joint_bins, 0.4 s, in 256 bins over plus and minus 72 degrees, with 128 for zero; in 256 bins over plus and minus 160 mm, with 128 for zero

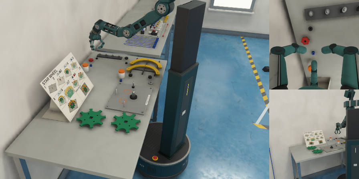R joints -13 44 54 -13 -60 -157, 669 114 123, 1 3 -100, -99 12 -1, 46, tips 0 -32 136, 27 15 136, -27 15 136. Torso joints 789. Base. Camera -861 1423 1053, 53 -64 -56, -76 -65 2

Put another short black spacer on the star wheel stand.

128 128 129 128 128 128 79 128 128 128 128 128 128 128 128 128 128 168 127 124
